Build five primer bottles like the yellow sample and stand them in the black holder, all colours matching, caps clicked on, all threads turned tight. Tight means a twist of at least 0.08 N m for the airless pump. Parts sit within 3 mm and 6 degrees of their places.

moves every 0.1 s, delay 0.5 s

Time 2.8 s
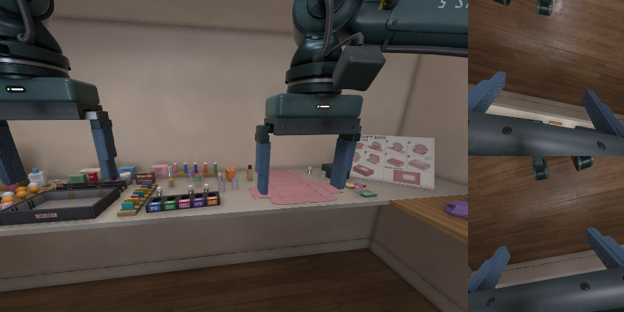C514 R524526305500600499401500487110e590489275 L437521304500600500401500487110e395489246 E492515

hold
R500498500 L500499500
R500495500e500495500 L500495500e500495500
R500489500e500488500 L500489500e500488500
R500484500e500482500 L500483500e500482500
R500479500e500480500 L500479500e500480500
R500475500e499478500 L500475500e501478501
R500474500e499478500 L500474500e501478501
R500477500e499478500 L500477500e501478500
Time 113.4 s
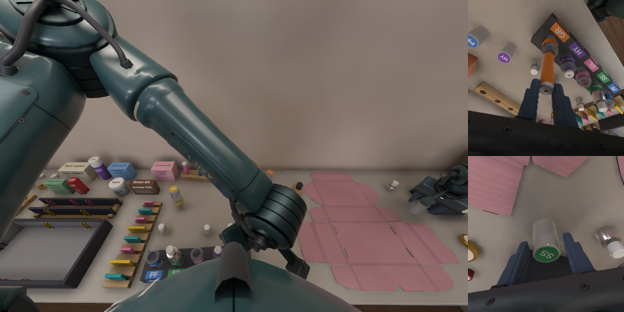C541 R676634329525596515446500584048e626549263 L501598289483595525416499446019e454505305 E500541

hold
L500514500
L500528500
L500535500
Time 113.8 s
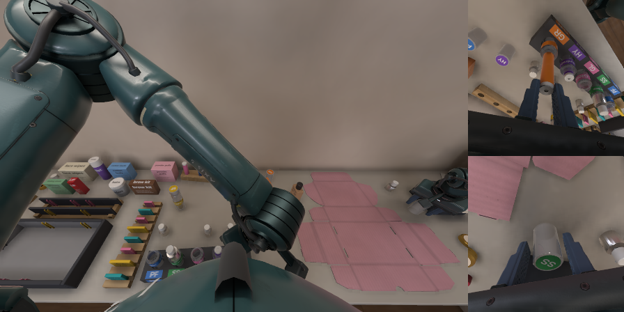C541 R676636329525596515446500584048e626550263 L501600289483595524416498446019e455506305 E500541

L500534500501500500500
L500526500e507524506
L500517500e501522506
L500508500e498512504
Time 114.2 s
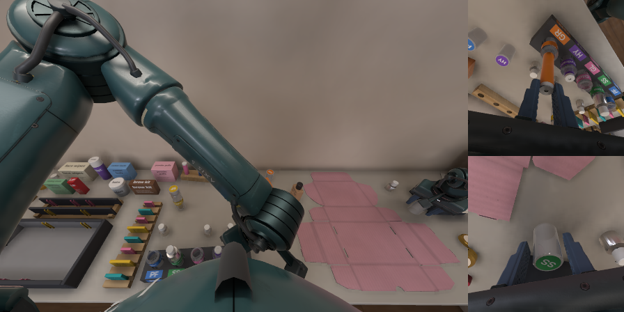C541 R676636329525596515446500584048e626550264 L501602289483595524416498446019e456507306 E500541

L500503500
hold
R500500500500499500482 L500501500500500500510
L499501500500500500509
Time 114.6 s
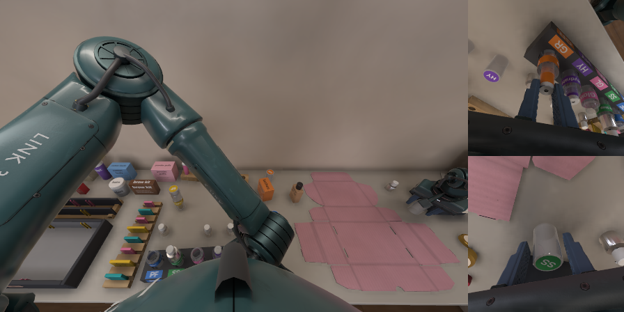C541 R676636329525596515446500584048e626550263 L501617289482595525416499446019e461519309 E500541

hold
hold
R500498500 L500498500499500500500
R500483500 L500487500498500500500
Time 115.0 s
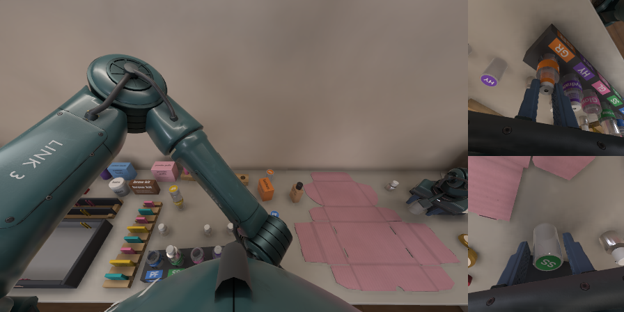C541 R676636329525596515446500584048e626550263 L502618289483595525416499446019e461520309 E500541

R500466500 L498474503497500499500
R500452500 L490467513496500497500
R500447500 L481469524494500495500
R498447500500495500500 L473477533494500495500
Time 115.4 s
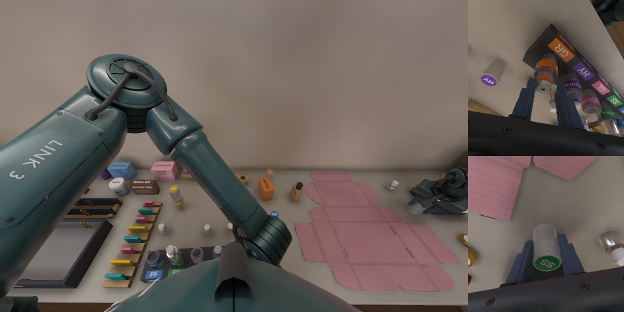C541 R676636329525596516446500584033e626550263 L501618289483595525416499446028e461520309 E500541

R494452500500490500500 L470487538495500497500
R485461498500485500500 L469494539496500498500
R473470496500482500500 L468498541496500497500
R459480494500482500500 L467500540496500497500
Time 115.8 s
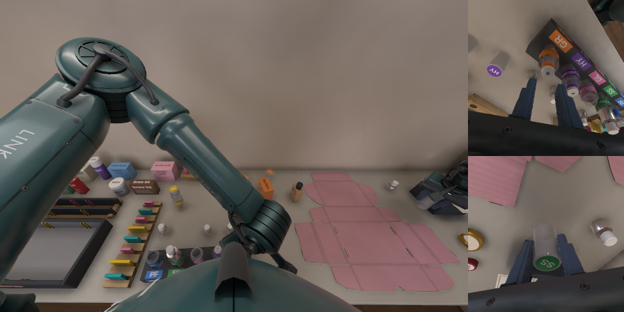C541 R676621329525596516446500584033e629543257 L499607293485597520416499446028e446513310 E500541

R449487492500483500500 L467501540496500497500
R444493491500485500500 L468501541496500497500
R444498491500486500500 L469501540496500497500e475508492
R443501491499485501500 L468500541495500497500
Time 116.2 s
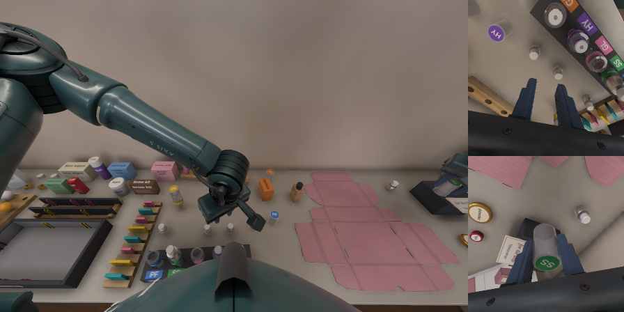C541 R671602328522596520433500574033e631540247 L487602309491599513416499446028e423513308 E500541

R443501491499484501500 L469500539496500497500
R443501491500484501500 L473500533497500498500
R442501490500484501500e500502494 L480500526497500499500
R443502490500484501500e500503498 L489500514
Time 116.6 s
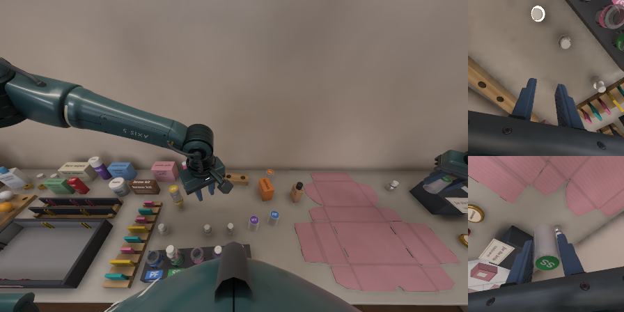C541 R650597325518595525417501556033e632539236 L474602326496600507416500446028e409517304 E500541

R443501491499483501500 L497500505
R443501490499483500500
R443501490500484500500 L500500500
R443501490500484501500
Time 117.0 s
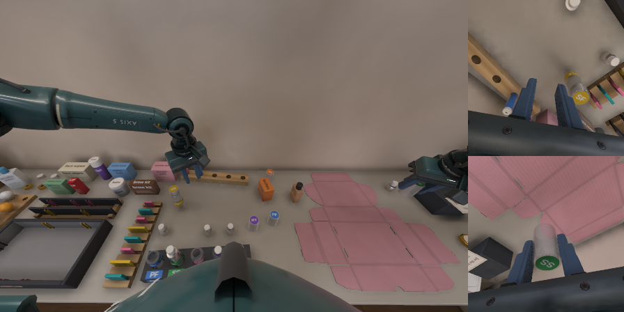C541 R627597322511595528407501536033e632539232 L462602342500600501416500446028e403522303 E500541

R443500490500484501500
R444500489500484500500e498499525 L500500500500500499500
R445500489500484500500e497497531
R444501489499484500500e494496536 Le500499500
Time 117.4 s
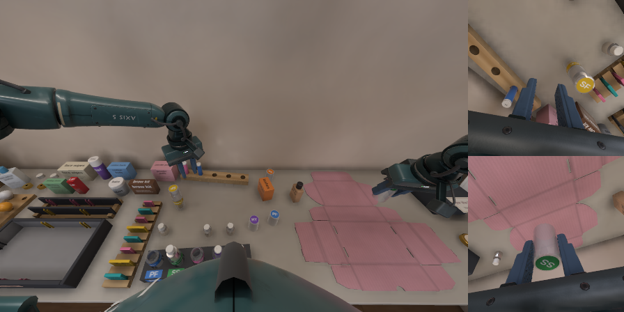C541 R605597318505596529401501515033e632539234 L461602344500600499416500446028e403521303 E500541

R443501489499483501500
R444500490500483500500
R443500489500484500500
R444500488500484501500
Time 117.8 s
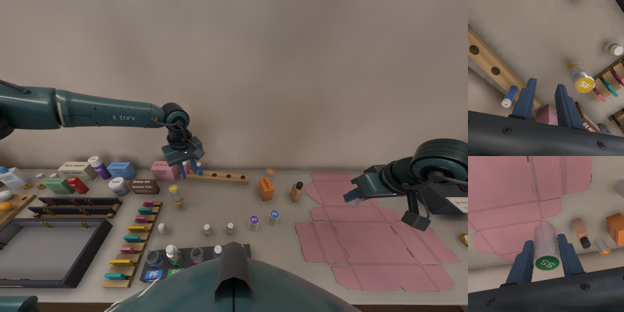C541 R581597314498595530400501492033e632539242 L461602344500600500416500446028e403522303 E500541

R444500488500484501500e472498553
R444500488500484500500e465497554
R443500488500484500500e457497554
R444500488499484500500
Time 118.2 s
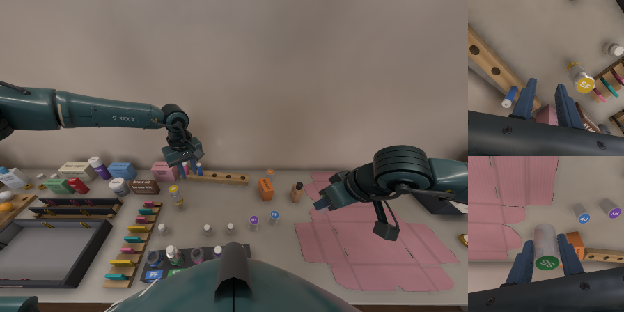C541 R558598310491596528405501468033e628539259 L461602344500600500416500446028e403522303 E500541

R444500487500483501500
R444500486500483501500
R444500486500483501500
R445500487500484500500
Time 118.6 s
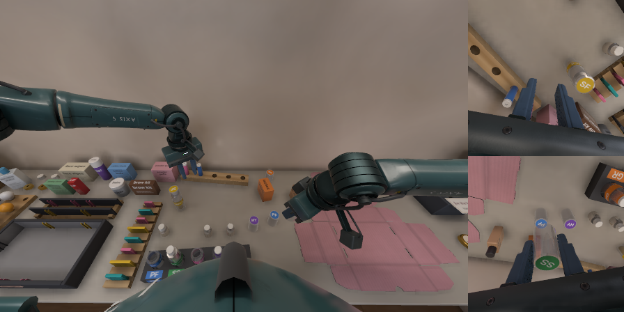C541 R534598305485596525415501447033e616538282 L461603344500600500416500446028e403522303 E500541

R444500486500484500500
R445500486500485500500
R445500486500486501500
R446500486500487501500
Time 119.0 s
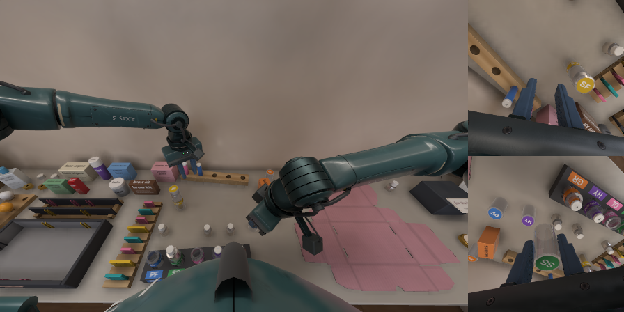C541 R507598300479596520432500427033e590539305 L461602344500600500416500446028e403522303 E500541

R446500486500488501500
R449501487500487500500
R455504488500485500500
R472510492500487501500
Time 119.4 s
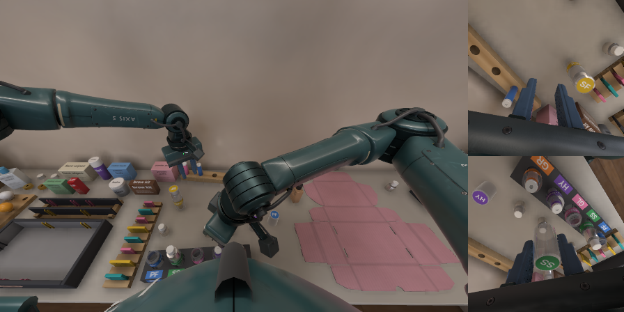C541 R484598294475596515450500413033e565540312 L461602344500600500416500446028e403522303 E500541

R488514496500491501500
R498510500
hold
hold
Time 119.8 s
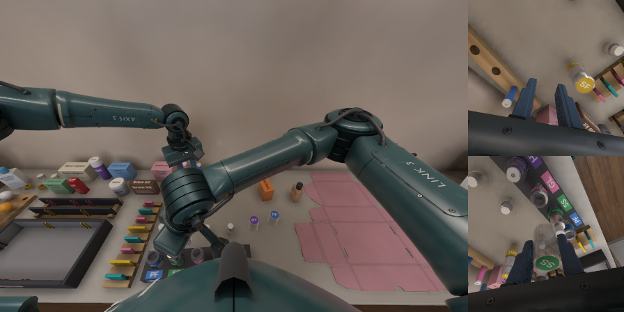C541 R462598289473596509468500405033e544541312 L461602344500600500416500446028e403522303 E500541

hold
R500507501
R499514502501500501500
R499518501
